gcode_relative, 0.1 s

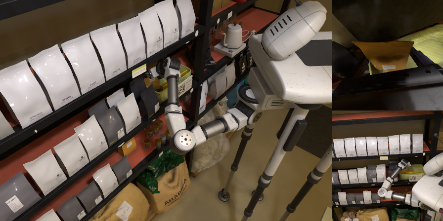R 688 -299 1170, 47 -62 -62, -80 -60 0, 110. Camera 674 813 1954, -5 -72 -69, -100 6 0

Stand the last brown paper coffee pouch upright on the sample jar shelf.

G91 G1 X0.5 Y-0.4 Z-0.4
